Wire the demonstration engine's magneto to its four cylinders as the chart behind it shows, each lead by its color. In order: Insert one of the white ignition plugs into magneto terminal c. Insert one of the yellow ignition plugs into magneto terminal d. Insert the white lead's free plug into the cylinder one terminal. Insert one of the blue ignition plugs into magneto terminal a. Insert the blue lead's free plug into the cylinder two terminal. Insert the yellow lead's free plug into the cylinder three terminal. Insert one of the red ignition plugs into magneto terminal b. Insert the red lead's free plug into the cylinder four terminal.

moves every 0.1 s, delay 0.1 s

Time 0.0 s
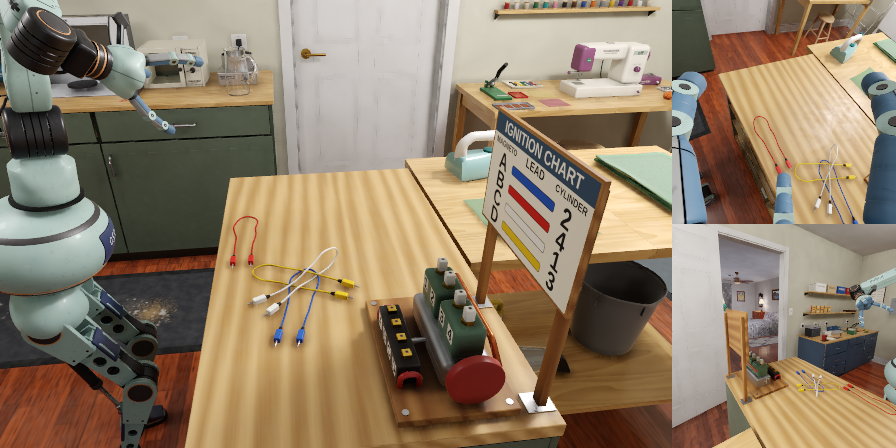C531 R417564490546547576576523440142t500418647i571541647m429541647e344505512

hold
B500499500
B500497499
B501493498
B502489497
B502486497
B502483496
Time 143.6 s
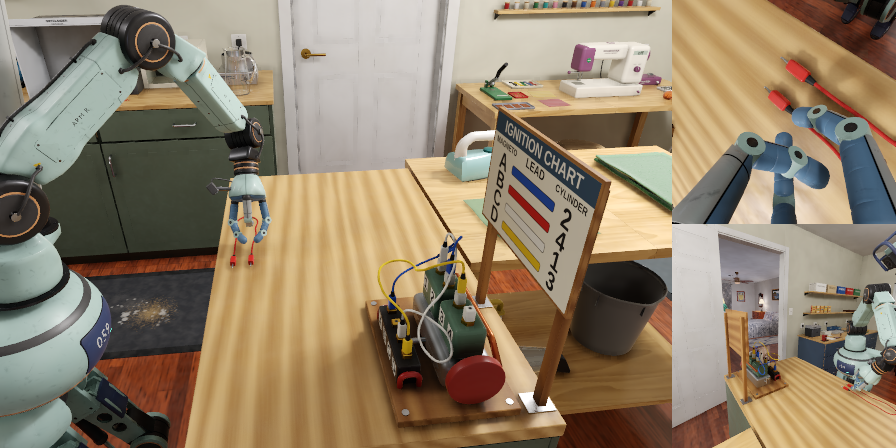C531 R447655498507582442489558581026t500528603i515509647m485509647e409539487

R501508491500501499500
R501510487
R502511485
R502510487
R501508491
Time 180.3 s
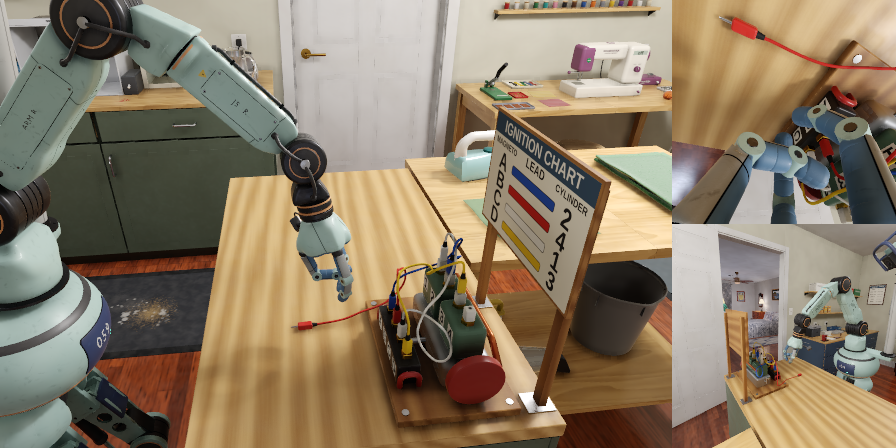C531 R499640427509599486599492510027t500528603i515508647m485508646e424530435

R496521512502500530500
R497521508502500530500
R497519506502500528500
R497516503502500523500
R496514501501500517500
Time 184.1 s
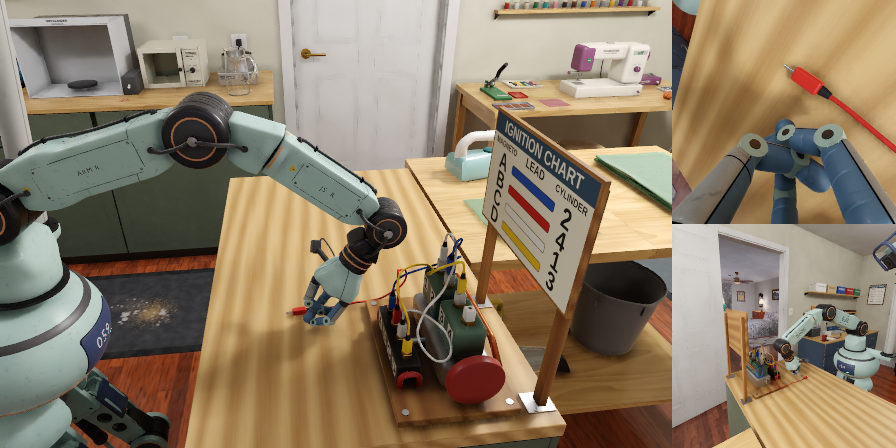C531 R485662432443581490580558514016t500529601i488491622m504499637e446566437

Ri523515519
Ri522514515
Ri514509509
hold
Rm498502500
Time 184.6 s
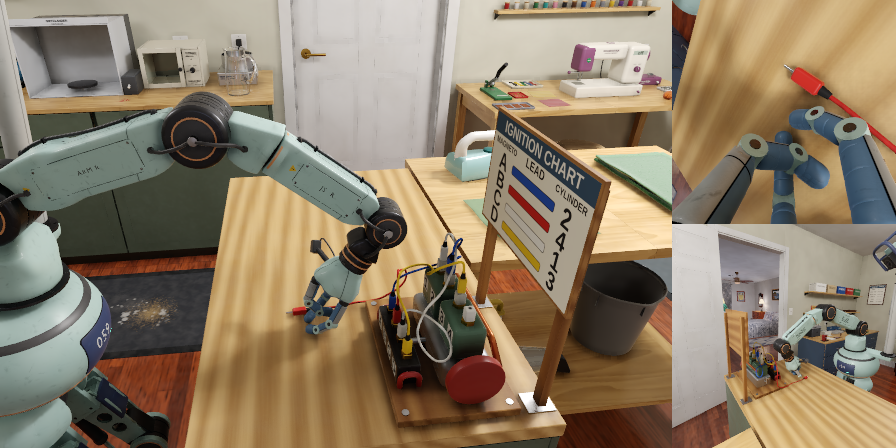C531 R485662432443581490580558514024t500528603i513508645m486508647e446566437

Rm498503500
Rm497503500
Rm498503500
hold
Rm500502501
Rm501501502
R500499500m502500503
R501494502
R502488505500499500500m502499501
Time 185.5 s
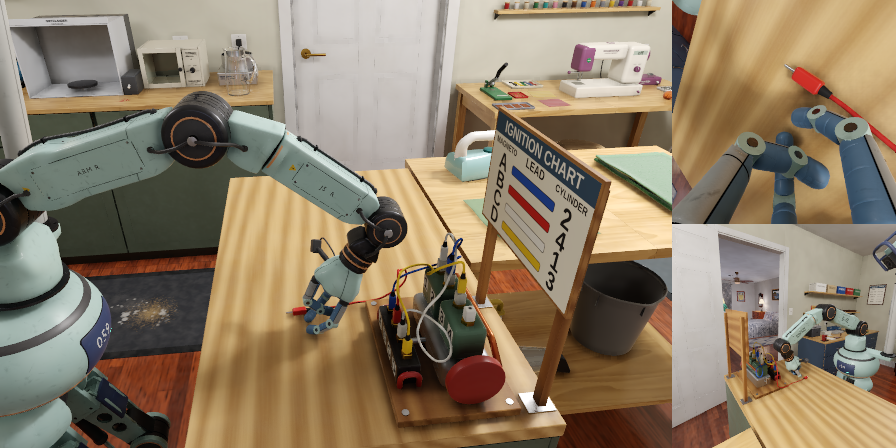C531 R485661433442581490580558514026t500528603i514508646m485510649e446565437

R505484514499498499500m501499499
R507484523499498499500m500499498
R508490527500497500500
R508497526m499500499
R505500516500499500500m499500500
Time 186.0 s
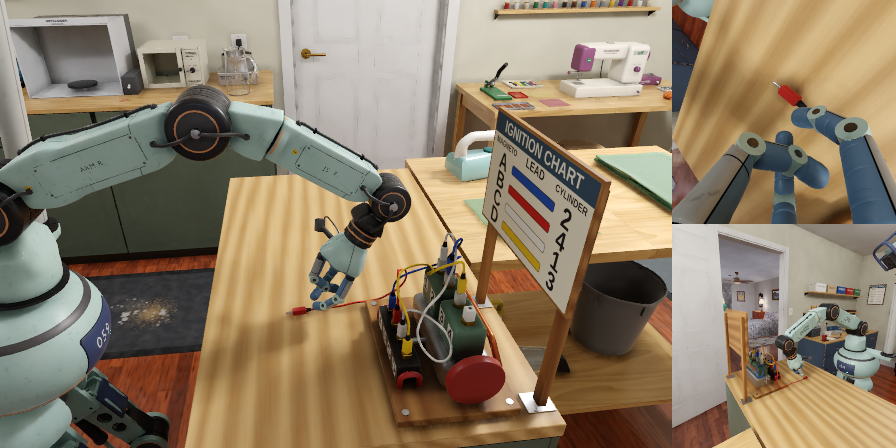C531 R489655442444582487580558517025t500528603i514508646m486508647e446565442

hold
hold
hold
R497505498
R492509497
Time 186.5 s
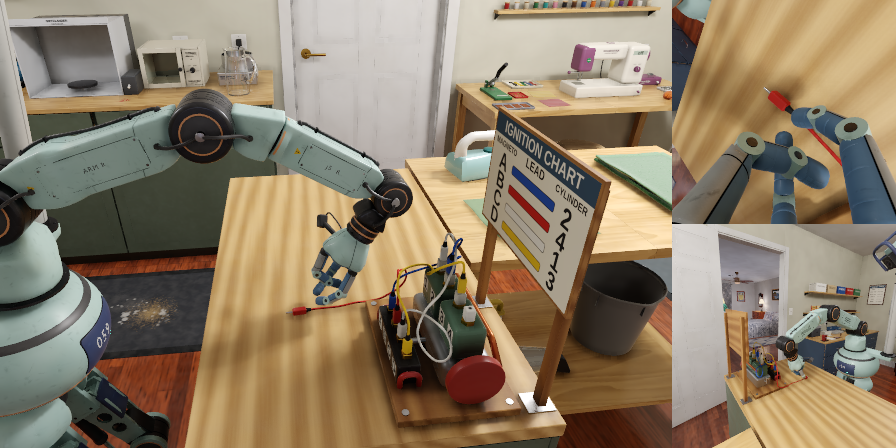C531 R489656445444582487580558518025t500528603i514508646m486508647e446567444

R488511497
R486511497
R487510497
R491508498
R495506499
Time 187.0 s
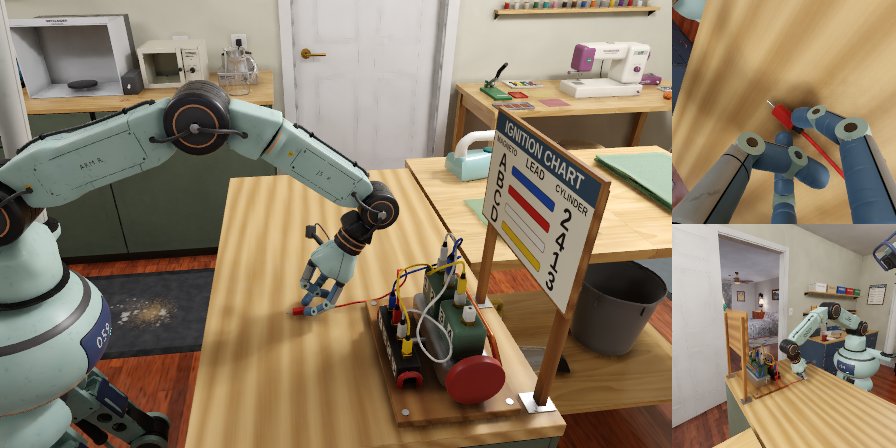C531 R483661443444582487580558518025t500528603i514508646m486508647e445563443

R497504499
hold
Rm499501500
hold
Rm498502500
Ri491495499
Ri488493497m514492496
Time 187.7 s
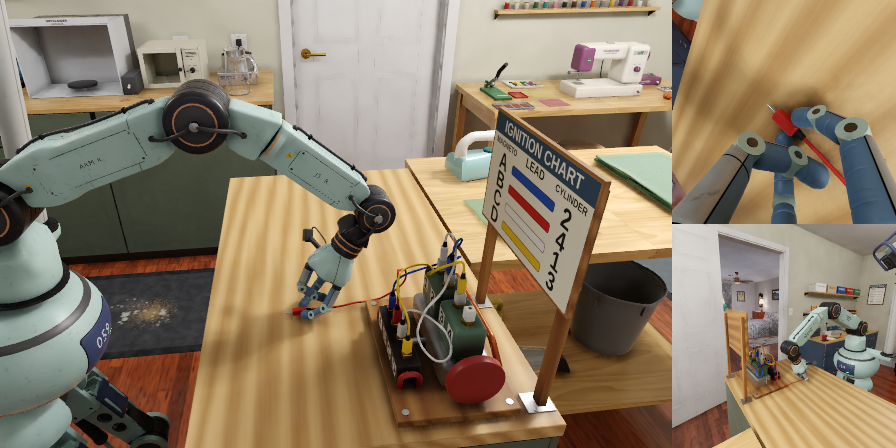C531 R482662443444582487580558518026t500528603i514508646m485508646e445563443

Rm518490495
Ri484492492
Ri480494490m515495494
Ri479496490m513498495
Ri482499492m515499494
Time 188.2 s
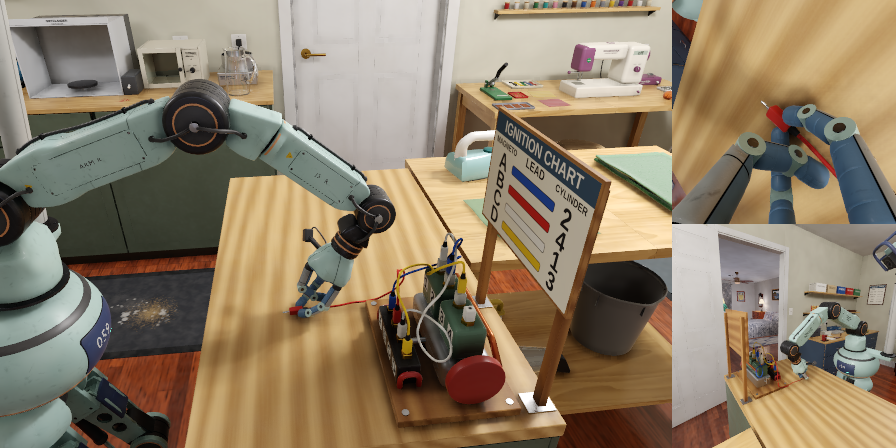C531 R482662443444582487580558518019t500528603i510500646m487502648e445563443

hold
Ri484500493m517498493
hold
hold
R500492500502500497500
R499484499504500494500
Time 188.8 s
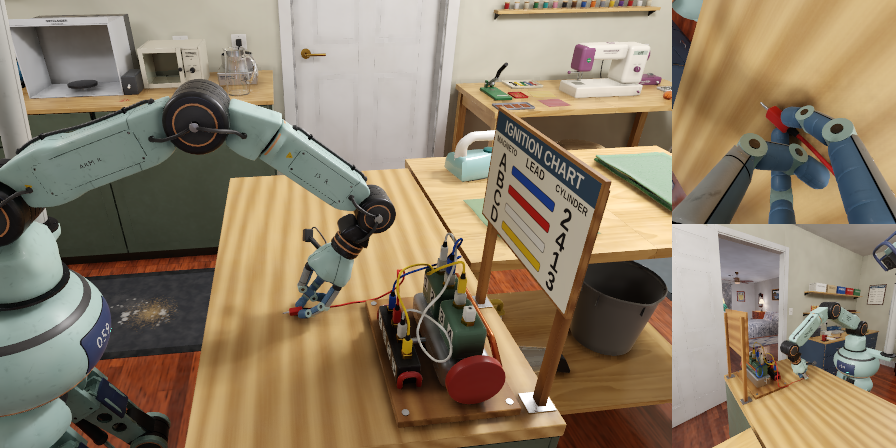C531 R482662443444582487580558518019t500528603i510500647m487503649e445563443

R499476497507500488500
R499471495510500483500
R501461490512500478500
R503453483512500475500
R507450474511500475500
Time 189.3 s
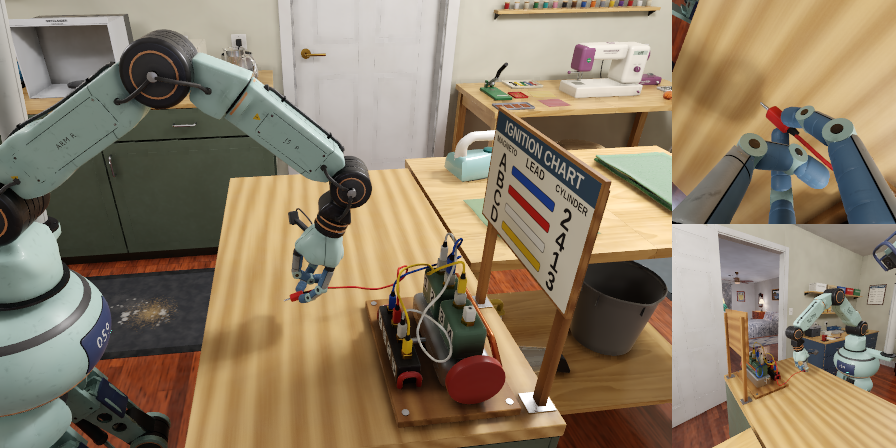C531 R483649441467594500592532524019t500528603i510500647m487503649e432539438

R512453466509501477500
R517458460507501479500
R520463457505501480500
R524466454504502481500
R526470455504502482500
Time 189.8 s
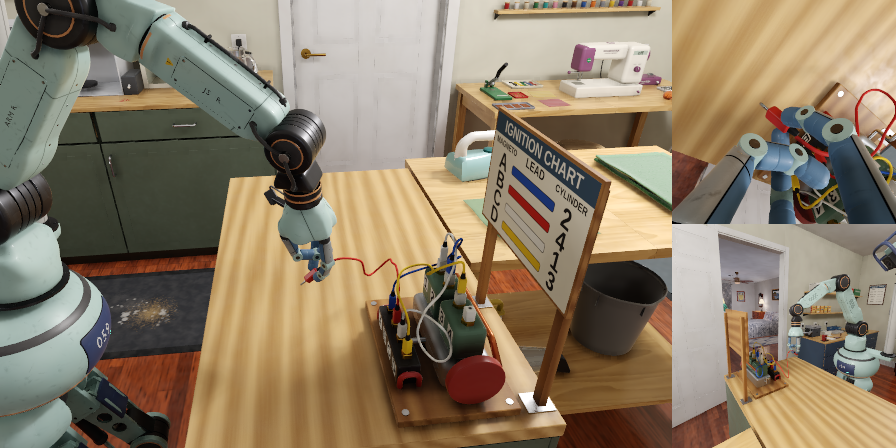C531 R491624423510598516596487525019t500528603i510500647m487503649e411519427

R532472456503502481500
R536475460503502481500
R542479466503502481500
R549484473502502481500
R555489482503502479500
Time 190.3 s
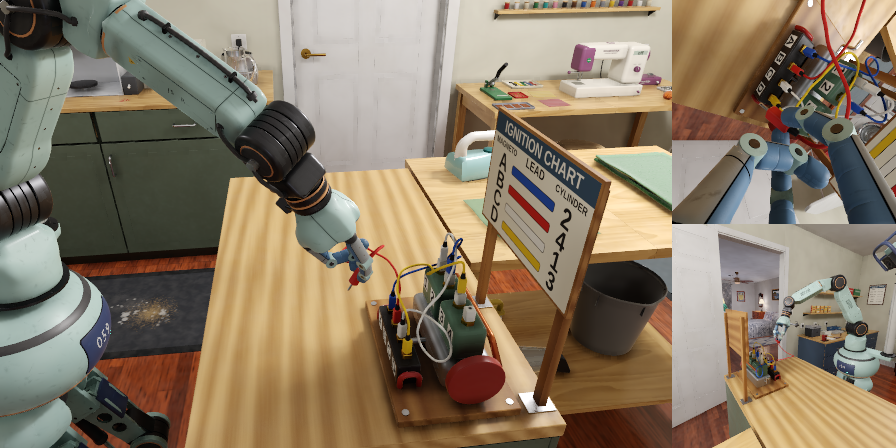C531 R513609399546586522585450519019t500528603i510500647m487503649e411521416

R558495492503502478500
R555502500503502478500
R550509506503503479500
R540515506502504484500
R530518506501503489500
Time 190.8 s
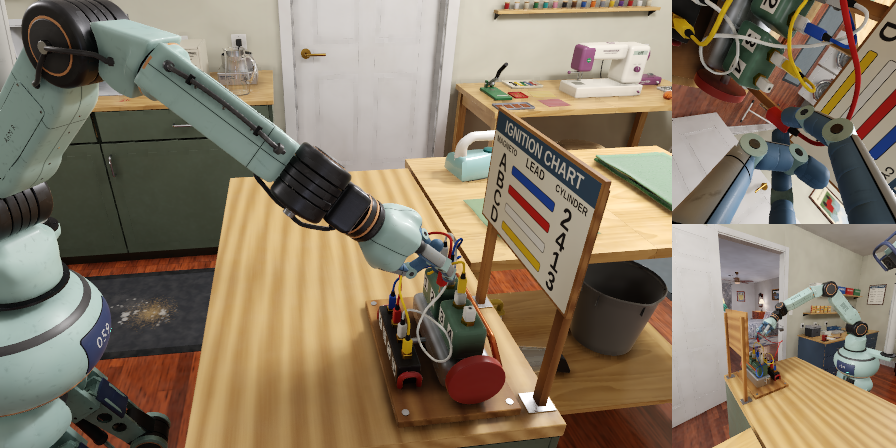C531 R542608396575562523561422513019t500528603i510500647m487504649e423532412

R519517505501501494500
R510514503
R504508502
hold
hold
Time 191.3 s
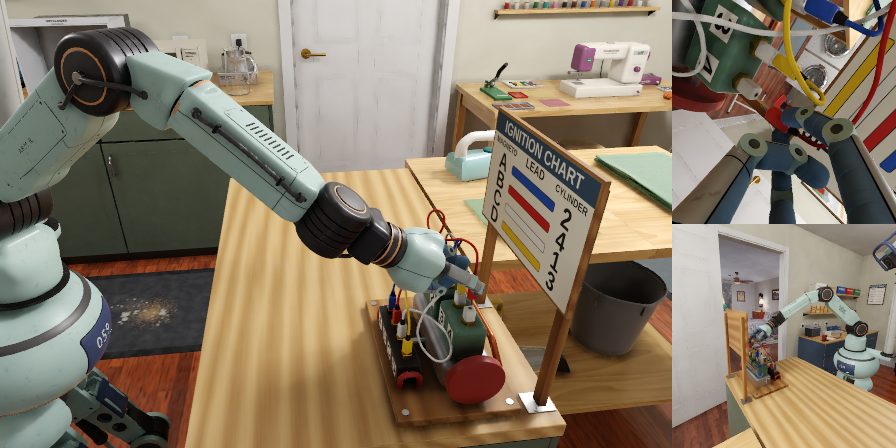C531 R550615397579557522556418511019t500528603i510500647m487504649e428538412

hold
hold
hold
R500503501502500499500
R500505502503500498500
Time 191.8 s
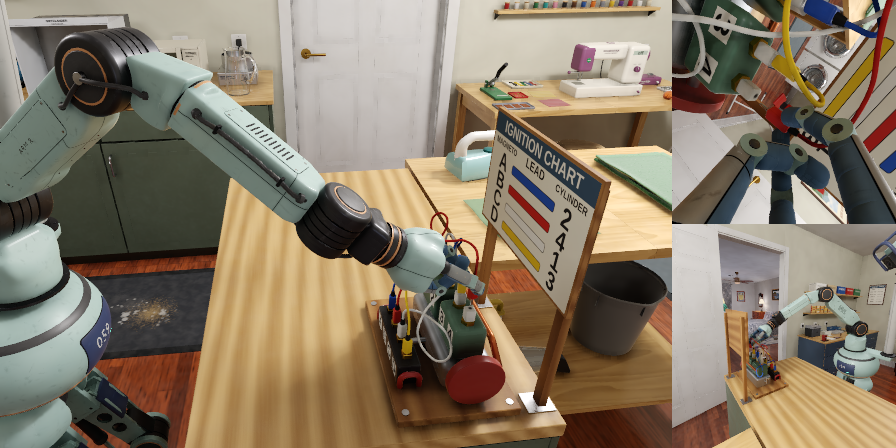C531 R550615398580556522555417511019t500528603i510500647m487504649e428538411

R500506501503500499500
R500506500
R500507500
R500508500
R499508500
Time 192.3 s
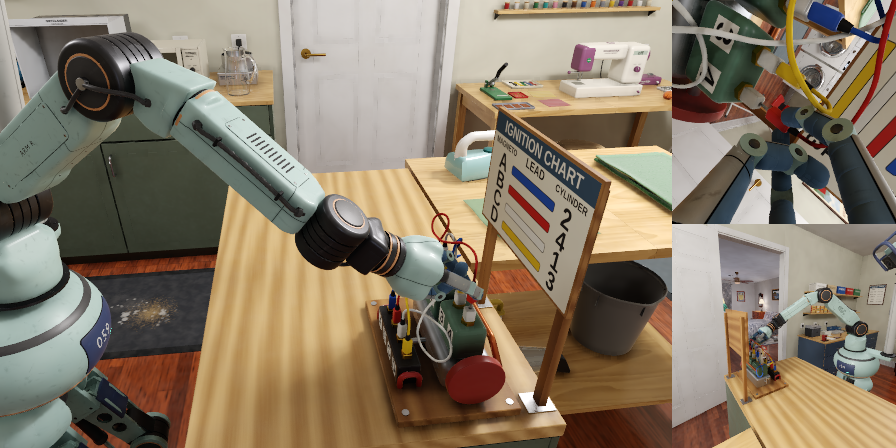C531 R550618398580555524554416508019t500528603i510500647m487504649e429539411

R499509500
R500509500
R501508500
R501509499500496500500
R501508498500491500500
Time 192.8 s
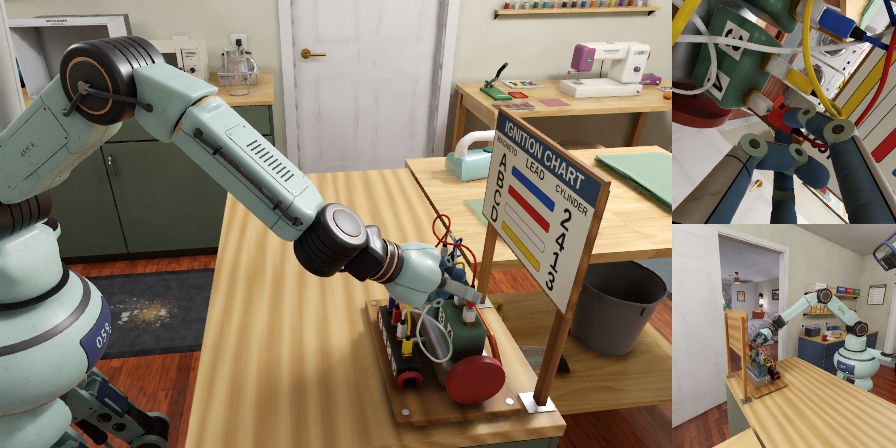C531 R549620398581554524554416508020t500528603i510501647m487507649e430540410

R500506497500488501500
R501507497500487501500
R502507497500487501500
R502505498500489500500
R500503500500499500500
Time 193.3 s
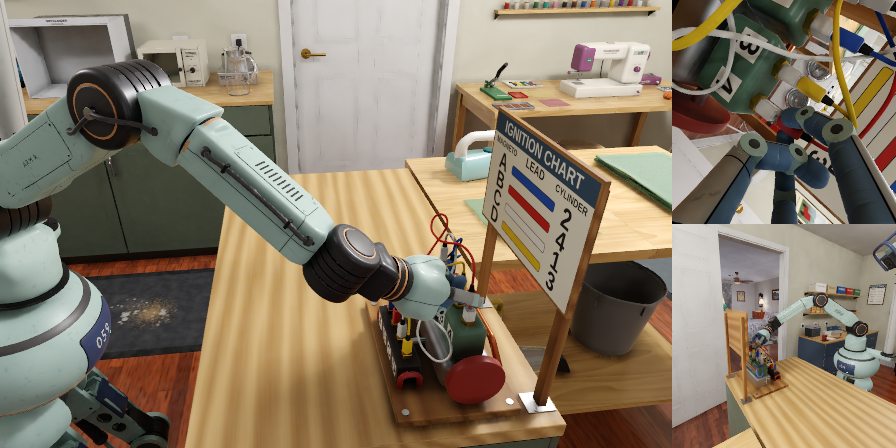C531 R549623398574554540551416519020t500528603i510500646m488508650e433548405

R500504501500508500500
R500504503500513500500
R500505503499515501500
R500505503500515501500
R500504503500514501500
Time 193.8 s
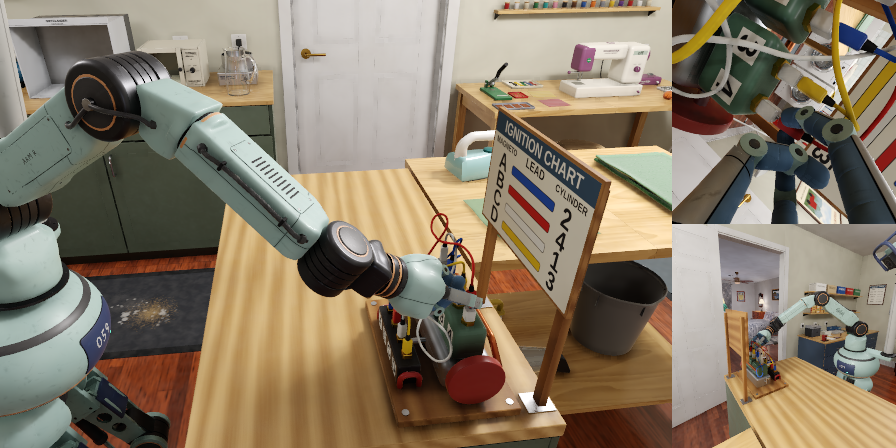C531 R549623398579554530553416513020t500528603i510500646m488509650e431544408

R501501501500509501500
R502497501
R502496500
R501495500
hold
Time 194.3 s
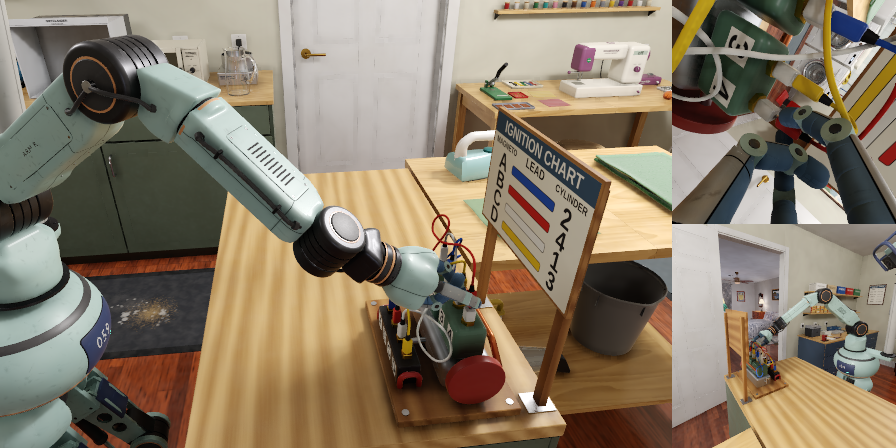C531 R549622398581554520555416505019t500528603i509498646m487507650e430540412

hold
hold
Ri513508499m494503500
Rm491505500
Ri513508499m489507501
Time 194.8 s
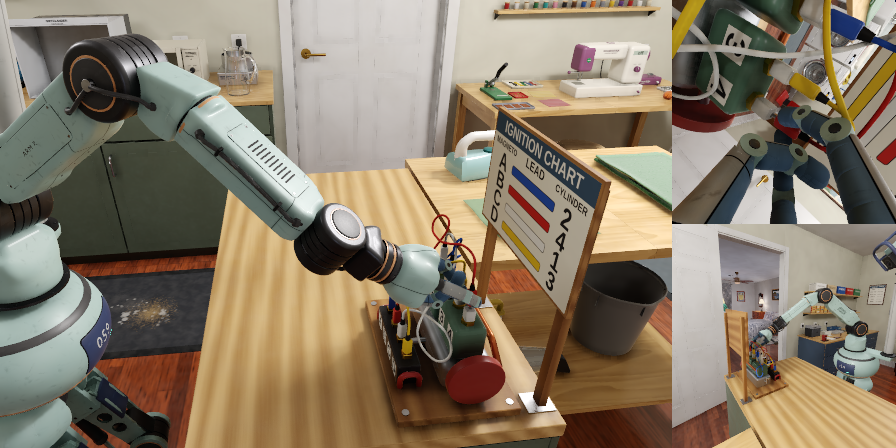C531 R550622398581555520555416505020t500528603i510498645m487506649e430540412

Ri510507501m495504500
Ri501505502m501500499
Ri497504502m504499498
Rm503499498
Ri497501501
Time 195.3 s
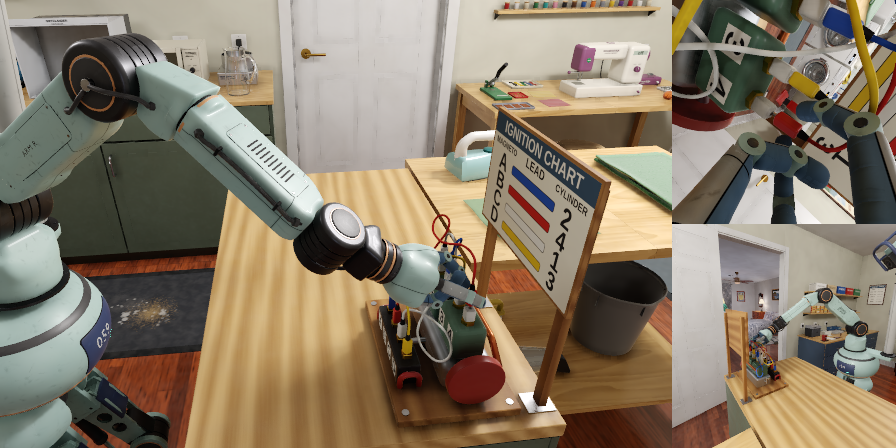C531 R549621398582554520555416505033t500528603i521509646m481511648e430540412

hold
Ri499501500m500500499
hold
hold
R500495499
R500489499
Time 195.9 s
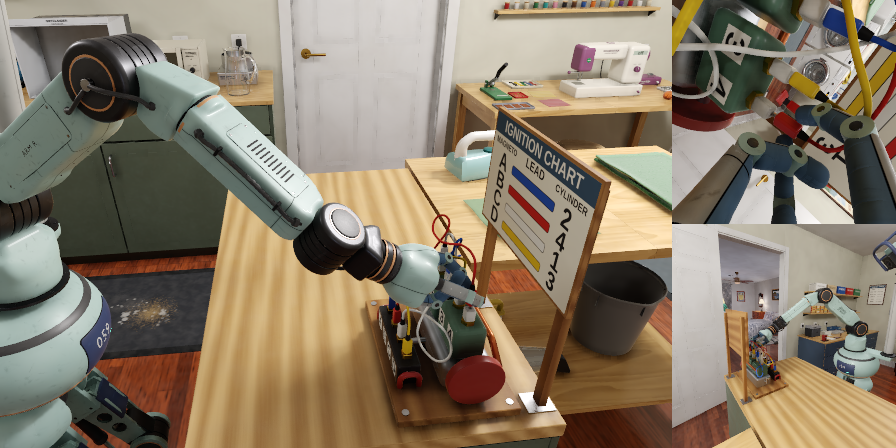C531 R549621398581554520555416505031t500528603i518510646m482510647e430540412

R499487499
R499490499
R500495499
hold
R500500500
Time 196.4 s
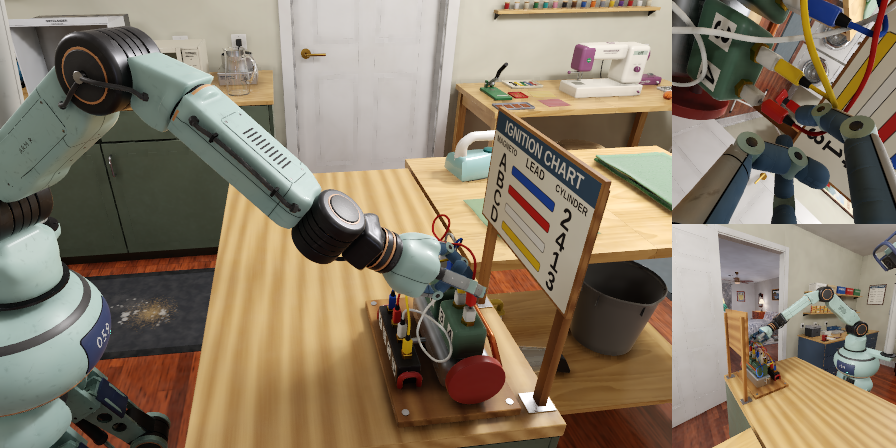C531 R549616398581554520555416505031t500528603i518510646m482510647e428537412

hold
Ri491495500m508495500
Ri486492498m514492498
hold
hold
Ri495498498m504497498
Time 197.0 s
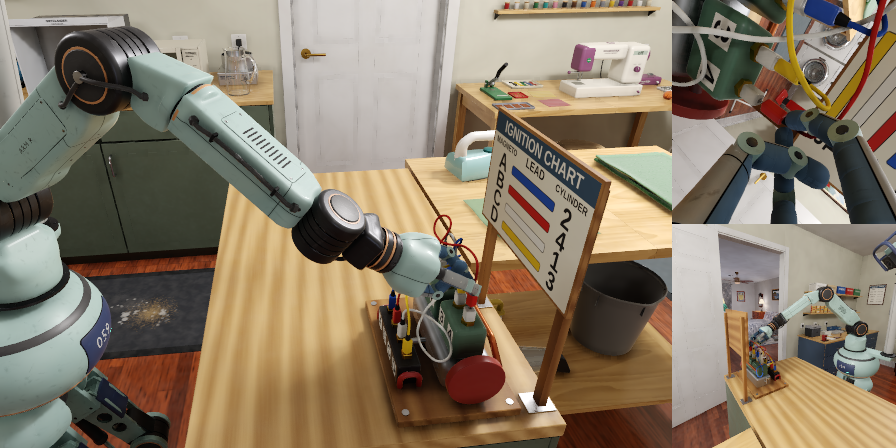C531 R549616398581554520555416505015t500528603i508504646m492504646e428537412

Ri492497497m508496496
Ri489496495m511495494
Ri486495493m514494492
Ri484495490m516494490
Ri482495488m519494488
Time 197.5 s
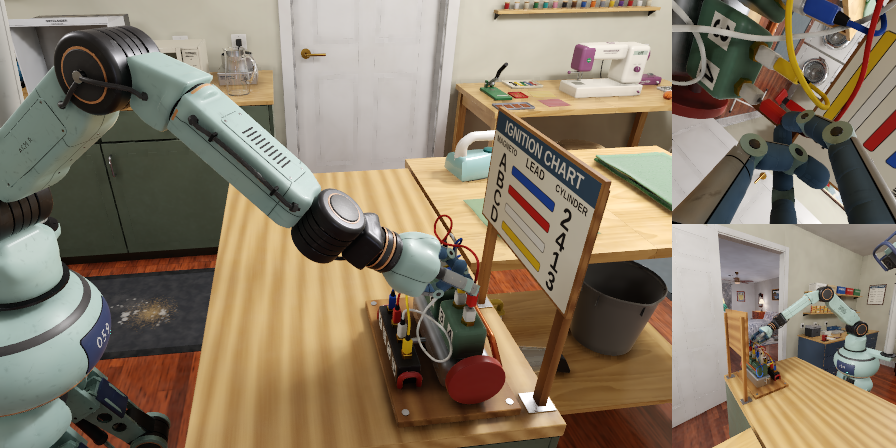C531 R549616398582554520554416505013t500528603i507503646m493502646e428537412

Ri481495486m521495486
hold
hold
R501504501i496500498m504501498
R501507501i493501497m506501498
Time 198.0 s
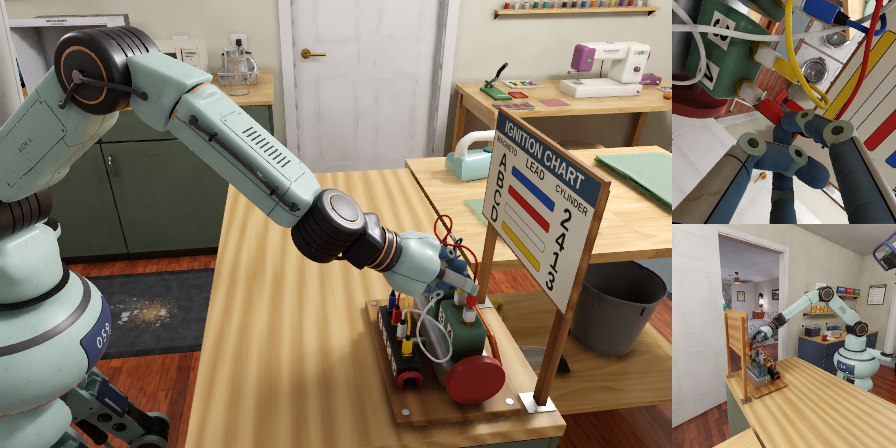C531 R549616398582554520554416505013t500528603i507502645m493502645e428537412

R500512501i490500495m509501496
R499515501i487497493m511497494
R499517500i484492491m514491492
R499520500i480486487m516484488
R500522500
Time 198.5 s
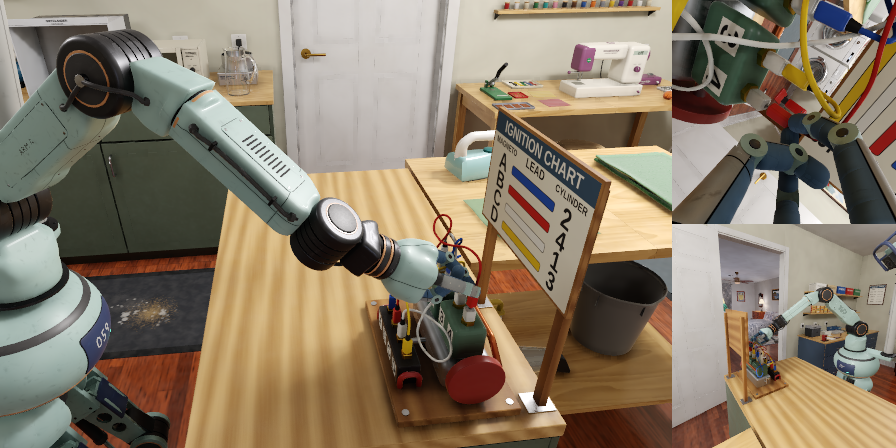C531 R549619398582553520553416505020t500528603i507510647m493511647e429539412

R502522500
Ri494487494m505487495
R503521500i491480490
Ri491478489
R504519501
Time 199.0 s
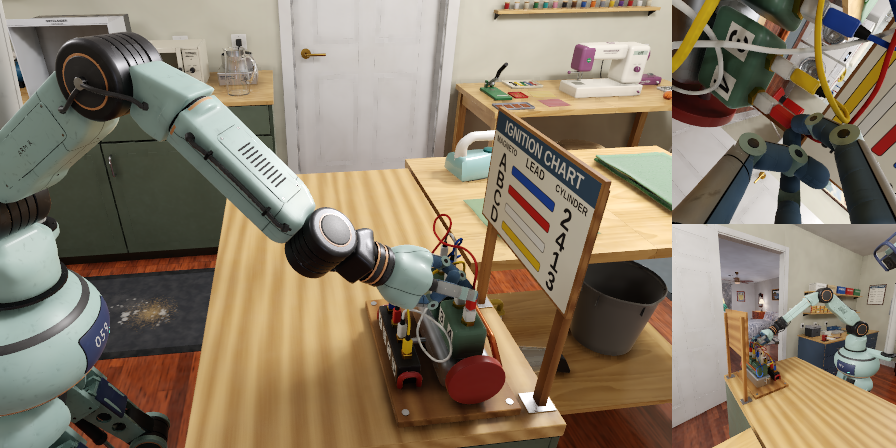C531 R548621397583552520552415505023t500528603i508512647m493514647e429539411

R504518501
R505512501i490479490
R505505502
R505500502
R504498501i490484491
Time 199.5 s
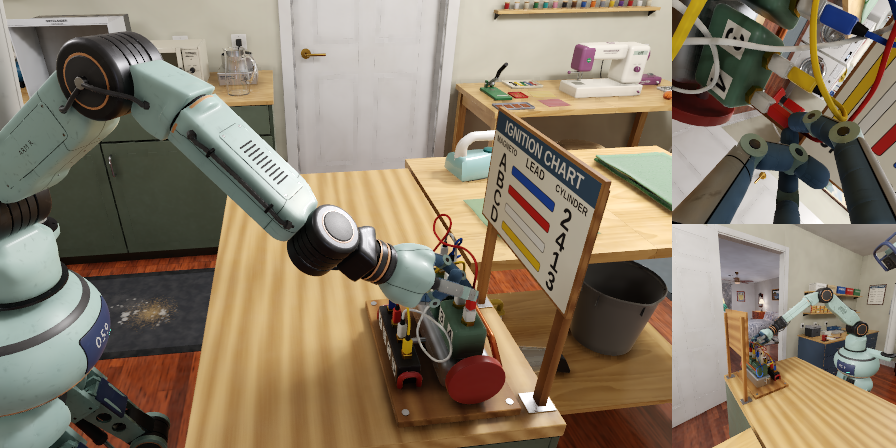C531 R549619398583553520553415505017t500528603i509504646m492508646e429539412

R502500500m506492496
Ri491491493
Ri492492493m507495496
Ri492491492m508494495
Ri506502502m493504500
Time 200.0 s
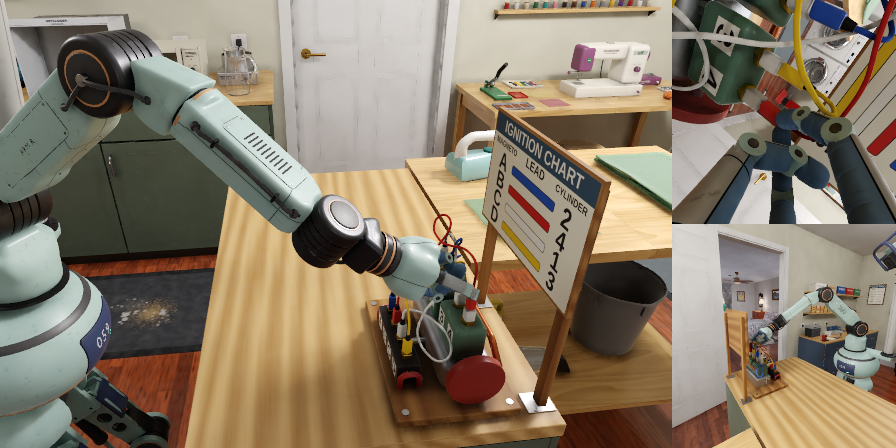C531 R549618398582554520554416505015t500528603i508496643m491502646e429538412

Ri517511504m487508499
Ri516512503m487508499
Ri513511502m487508499
Ri500505501m499502501
Ri495502501m504499502
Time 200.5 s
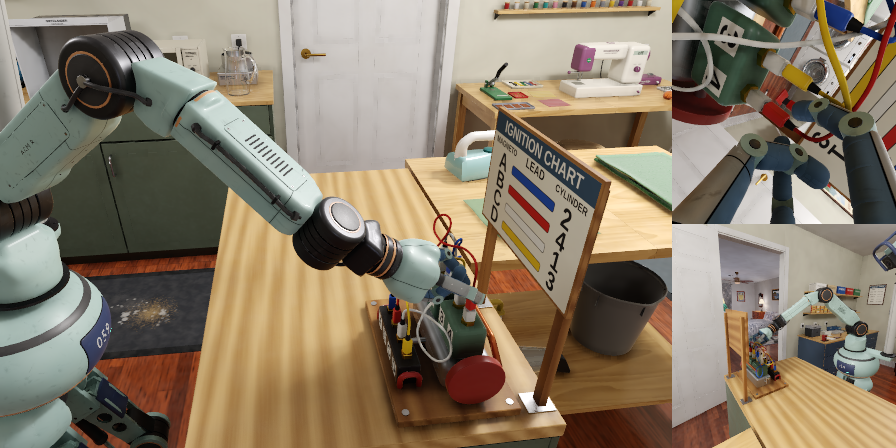C531 R549619398582554520555416505034t500528603i522506646m479509644e429539412

Ri493500500m507498502
Ri495500500
hold
hold
hold
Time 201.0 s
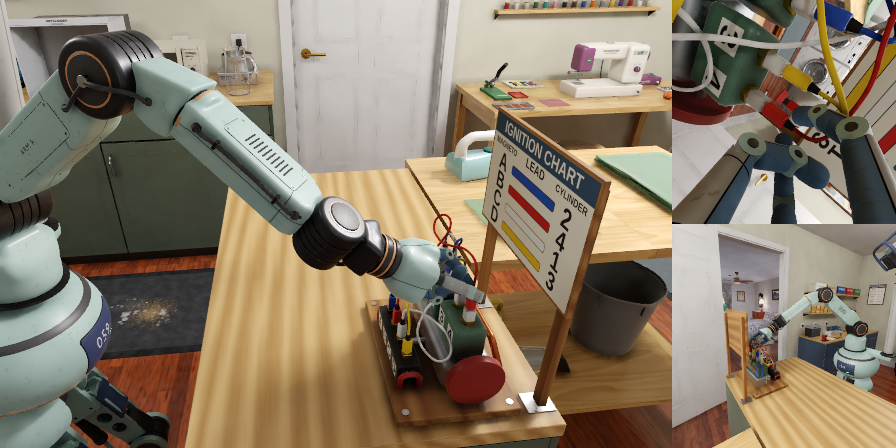C531 R549619398582554520555416505027t500528603i516508647m484509646e429539412

R492496498t500471534i506504500m494504500
R481492496500500501500t500439543i516510500m484510500
R470486496499499502500t500436534i525516500m474515500
R461484497498497503500t500444513i531519500m469518500
R453484501497496504500t500451503i534520500m467519500
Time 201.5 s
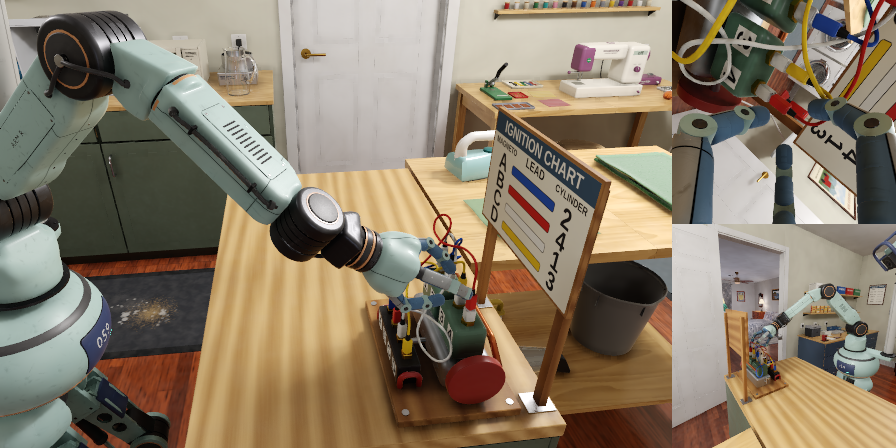C531 R540615397580556520556417507057t500469645i534520647m466520647e424533412

R447486505497495505500t500457500i532518499m468518499
R444488509497495506500
R444492513497494506500m489506499
R444495515497494506500
R445498516497494506500t500499500
